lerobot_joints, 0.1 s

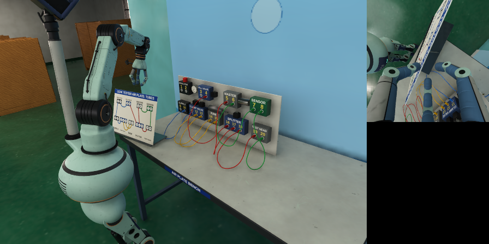R joints -33 27 77 9 83 29, 406 317 354, -26 6 -96, 97 5 -26, 35, tips 0 -26 147, 22 13 147, -22 13 147. Torso joints 318. Base. Camera -341 -1020 738, 58 70 -41, 75 -66 -7
{"j1.pos": -33.2, "j2.pos": 27.4, "j3.pos": 77.2, "j4.pos": 8.9, "j5.pos": 82.5, "j6.pos": 28.8, "grip.pos": 25, "thumb_x.pos": 0.0, "thumb_y.pos": -25.6, "thumb_z.pos": 146.9, "index_x.pos": 21.9, "index_y.pos": 12.9, "index_z.pos": 147.0, "middle_x.pos": -22.2, "middle_y.pos": 12.8, "middle_z.pos": 146.7, "t1.pos": 318.4, "forward.pos": 0.0, "left.pos": 0.0, "turn_left.pos": 0.0}

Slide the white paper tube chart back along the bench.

{"j1.pos": -35.2, "j2.pos": 31.0, "j3.pos": 73.3, "j4.pos": 6.3, "j5.pos": 87.0, "j6.pos": 26.1, "grip.pos": 25, "thumb_x.pos": 0.0, "thumb_y.pos": -25.6, "thumb_z.pos": 146.9, "index_x.pos": 22.1, "index_y.pos": 12.8, "index_z.pos": 146.9, "middle_x.pos": -22.3, "middle_y.pos": 12.8, "middle_z.pos": 146.7, "t1.pos": 318.4, "forward.pos": 0.0, "left.pos": -0.1, "turn_left.pos": 0.0}
